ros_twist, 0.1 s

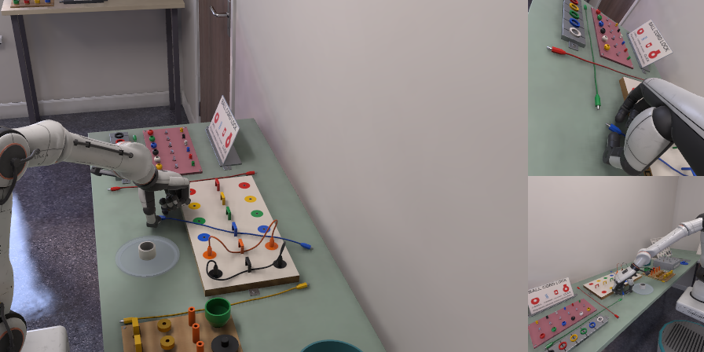R 449 450 4, 7 -5 -100, 59 81 0, 11, tips 25 44 154, 25 90 156, 9 62 105, -14 57 93, -30 56 84. Base. Camera 309 -915 1002, 25 81 -53, 96 -27 4

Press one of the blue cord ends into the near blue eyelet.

twist: {linear: {x: -0.002, y: -0.009, z: 0.000}, angular: {x: 0.16, y: 0.24, z: 0.00}}
gripper: {position: 0.011}
thumb: {thumb_x: 0.000, thumb_y: 0.000, thumb_z: 0.000}
index: {index_x: 0.000, index_y: 0.000, index_z: 0.000}
middle: {middle_x: 0.000, middle_y: 0.000, middle_z: 0.000}
ring: {ring_x: 0.000, ring_y: 0.000, ring_z: 0.000}
little: {little_x: 0.000, little_y: 0.000, little_z: 0.000}
cmd_vel: {linear: {x: 0.000, y: 0.000}, angular: {z: 0.00}}
